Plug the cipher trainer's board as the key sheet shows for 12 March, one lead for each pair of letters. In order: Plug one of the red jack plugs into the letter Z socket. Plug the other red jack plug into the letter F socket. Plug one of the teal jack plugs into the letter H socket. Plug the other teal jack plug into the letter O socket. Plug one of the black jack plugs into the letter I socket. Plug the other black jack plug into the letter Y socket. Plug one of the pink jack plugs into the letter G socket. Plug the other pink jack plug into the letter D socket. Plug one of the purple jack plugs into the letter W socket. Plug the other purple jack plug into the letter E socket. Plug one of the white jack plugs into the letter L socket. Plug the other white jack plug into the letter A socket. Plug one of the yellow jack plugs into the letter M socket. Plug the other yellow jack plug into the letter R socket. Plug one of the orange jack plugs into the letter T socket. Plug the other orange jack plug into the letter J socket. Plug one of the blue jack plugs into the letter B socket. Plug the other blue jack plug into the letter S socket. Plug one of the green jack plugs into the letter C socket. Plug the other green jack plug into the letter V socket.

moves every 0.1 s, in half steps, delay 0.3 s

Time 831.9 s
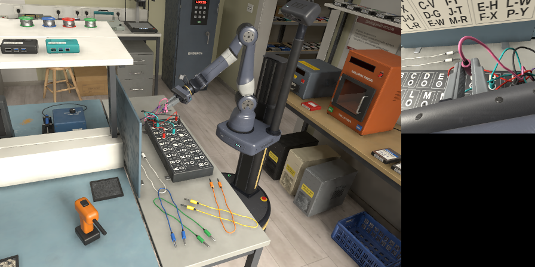C531 R477686613430545445436496577013e567591649

R499540497503500492500
R500520500
R500506500501500498500
hold
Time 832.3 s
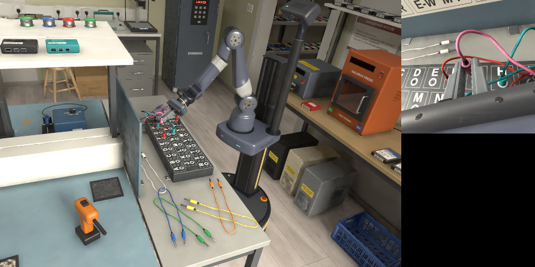C531 R474701607433552447437499578013e552596645

hold
R500504500497500501500
R498508499495500504500
R498510499
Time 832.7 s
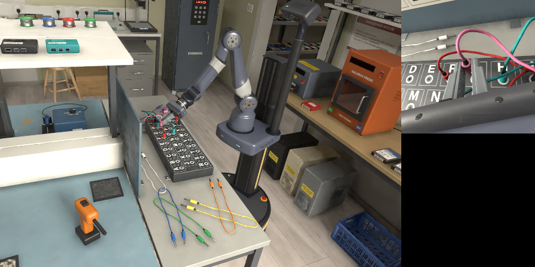C531 R474705607435554448437500578013e549597644

R500510500
R500512500
R500514500
R500514500
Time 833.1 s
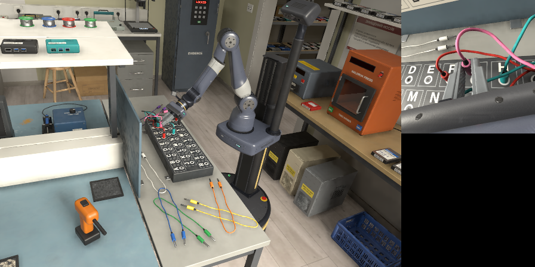C531 R474706606434552446437500578013e546598644

R502514501
R500510500
hold
hold
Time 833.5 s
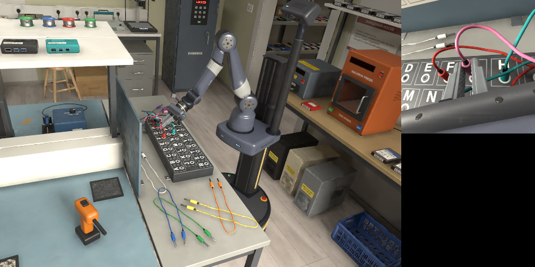C531 R474709606434552446437500578013e543600643

R500510500
R500518500
R500524500
R500526500
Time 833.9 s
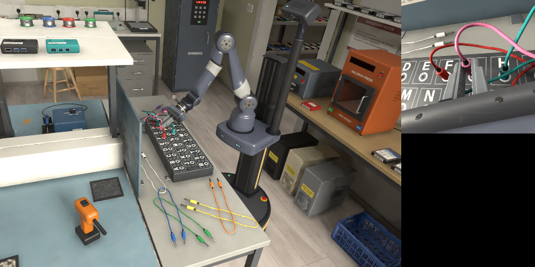C531 R474710606434552446437500578013e542600643

R500528500
R500534500
R498530499
R498522499
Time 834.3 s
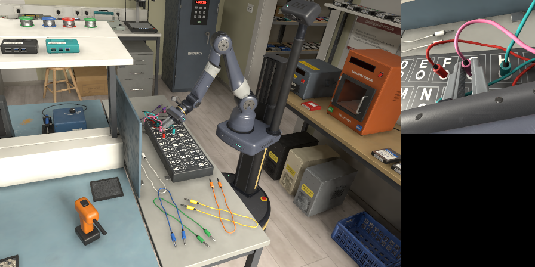C531 R474713606433551446437500578013e539602642

hold
hold
R500510500
R500502500
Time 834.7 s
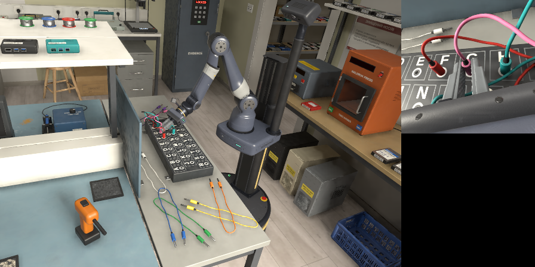C531 R474715606433551446437500578013e536604642

R500498500
R500494500
hold
hold
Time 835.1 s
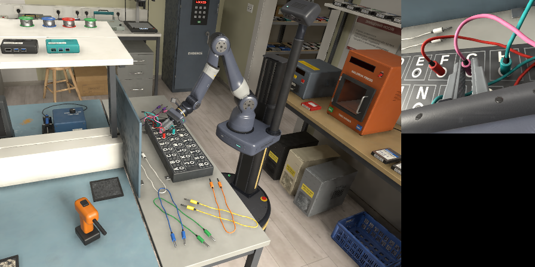C531 R474715606433551446437500578013e537604642

R500494500499500502514
hold
hold
hold
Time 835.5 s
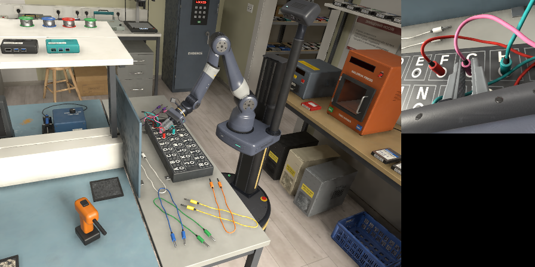C531 R474715606434553447437500578013e537604642

R508494505
R516482512
R525464520
R532446527
